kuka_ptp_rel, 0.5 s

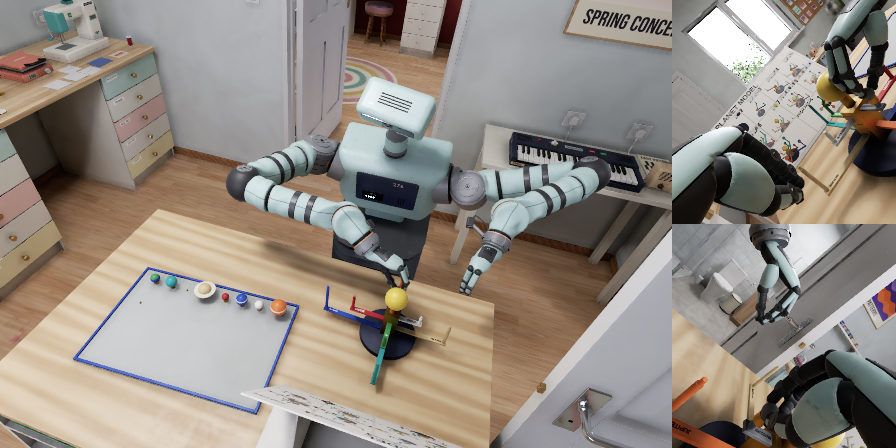R joints 108 49 -74 113 78 -40 46, 497 99 130, 19 35 -92, 33 86 40, 5, tips 13 33 103, 21 51 106, 5 49 105. L joints 64 119 -34 142 83 -43 69, 469 255 152, 33 -11 -94, -90 28 -34, 0, tips 13 -35 104, 20 -42 105, 5 -41 105. Torso joints 133. Base. Camera 1153 86 888, -72 -17 -67, -28 96 7

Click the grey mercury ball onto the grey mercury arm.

R: PTP_REL {A1 -0.04, A2 0.01, A3 -0.02, A4 -0.12, A5 0.12, A6 0.10, A7 -0.22}
R: GRIP(11.6)
R: SET_thumb({thumb_x -1.3, thumb_y -13.9, thumb_z 4.2})
R: SET_index({index_x 1.5, index_y 10.2, index_z 2.1})
R: SET_middle({middle_x -0.9, middle_y 8.2, middle_z 2.3})
L: PTP_REL {A1 -0.06, A2 -0.29, A3 0.10, A4 -0.11, A5 0.04, A6 -0.28, A7 0.01}
L: GRIP(0.3)
